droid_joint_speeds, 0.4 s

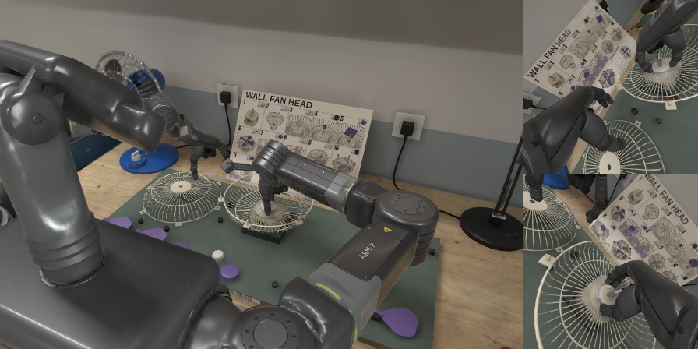R joints 87 22 -91 91 56 -65 57, 542 3 97, 0 0 -100, 94 34 0, 38, tips 14 19 125, 26 71 126, 6 73 126, -10 42 56, -22 42 51. L joints 99 47 -101 89 93 -49 10, 563 186 143, -3 -4 -100, -83 56 0, 75, tips 15 -1 124, 23 -90 125, 6 -91 125, -10 -40 66, -21 -39 59. Torso joints 346. Base. Camera -187 -304 714, 76 34 -55, 40 -92 -1

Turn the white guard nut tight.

[0.04, -0.01, 0.03, 0.01, 0.04, -0.05, -0.01, 0.43, 0.003, -0.026, -0.002, -0.003, 0.034, -0.002, 0.000, 0.018, -0.002, 0.001, -0.001, 0.009, -0.002, 0.000, 0.003, -0.18, -0.23, -0.19, -0.07, -0.49, 0.30, 0.97, 0.59, 0.000, -0.037, 0.001, -0.001, 0.042, 0.000, 0.000, 0.038, 0.000, 0.000, 0.000, 0.000, 0.000, 0.000, 0.000, 0.005, 0.000, 0.000, -0.002]
